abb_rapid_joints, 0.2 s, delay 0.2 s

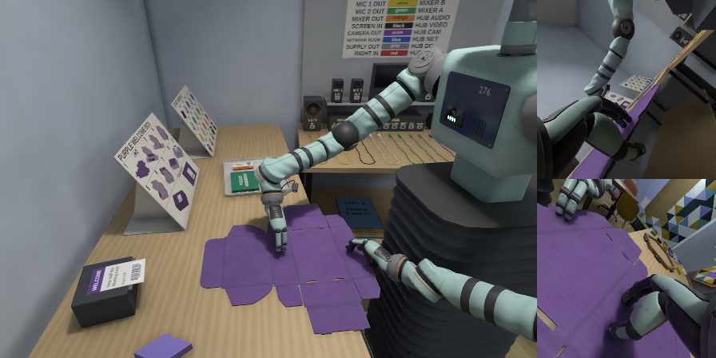R joints 50 12 -33 50 93 -82 -48, 516 -33 15, 0 -1 -100, -4 100 -1, 37, tips 13 13 104, 18 62 105, 4 63 105. L joints 10 41 -63 104 70 12 -50, 307 33 0, 37 -53 -77, -44 62 -64, 38, tips 13 -13 105, 18 -64 105, 4 -64 105. Torso joints 298. Base. Camera 601 625 590, -8 -87 -48, -100 10 -2
T_ROB_R: MoveAbsJ [49.7,12.1,-32.8,50.0,93.0,-82.2,-48.1], vmax, fine, tool0;
T_ROB_R: g_MoveTo 36.8;
T_ROB_R: Set_thumb [12.8,13.4,104.4];
T_ROB_R: Set_index [17.6,62.4,104.8];
T_ROB_R: Set_middle [3.5,63.2,104.7];
T_ROB_L: MoveAbsJ [10.2,41.4,-63.3,104.4,70.4,12.1,-49.8], vmax, fine, tool0;
T_ROB_L: g_MoveTo 37.8;
T_ROB_L: Set_thumb [13.4,-13.5,104.5];
T_ROB_L: Set_index [17.6,-63.7,105.5];
T_ROB_L: Set_middle [3.5,-64.0,105.2];
Set_torso [297.8];
Set_base [0.0,0.0,0.0];

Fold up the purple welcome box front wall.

T_ROB_R: MoveAbsJ [49.7,11.7,-32.9,48.6,92.4,-81.4,-49.1], vmax, fine, tool0;
T_ROB_R: g_MoveTo 37.6;
T_ROB_R: Set_thumb [12.2,14.8,104.4];
T_ROB_R: Set_index [17.7,66.3,105.9];
T_ROB_R: Set_middle [3.5,64.4,105.2];
T_ROB_L: MoveAbsJ [-6.6,30.7,-38.5,115.8,71.2,-18.4,-47.0], vmax, fine, tool0;
T_ROB_L: g_MoveTo 36.5;
T_ROB_L: Set_thumb [11.4,-15.4,104.5];
T_ROB_L: Set_index [17.6,-64.3,105.4];
T_ROB_L: Set_middle [3.5,-64.1,105.1];
Set_base [0.1,-0.1,0.0];
